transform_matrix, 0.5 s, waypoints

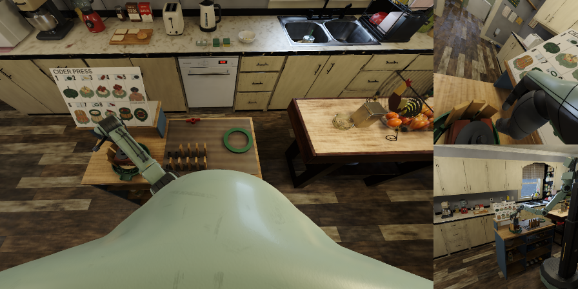R 525 562 1013, 6 8 -99, 53 84 10, 10, tips 20 36 149, 21 77 150, 8 53 89, -13 48 80. Base. Camera 97 4 1743, 50 1 -87, 3 -100 0
matrix: -0.844 0.533 0.059 0.525 0.536 0.840 0.082 0.562 -0.006 0.101 -0.995 1.013; gripper: 0.010; thumb: 0.020 0.036 0.149; index: 0.021 0.077 0.150; middle: 0.008 0.053 0.089; ring: -0.013 0.048 0.080
base: 0.000 0.000 0.000

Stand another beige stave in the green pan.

matrix: -0.966 0.229 0.119 0.479 0.236 0.971 0.050 0.382 -0.104 0.077 -0.992 1.003; thumb: 0.020 0.037 0.149
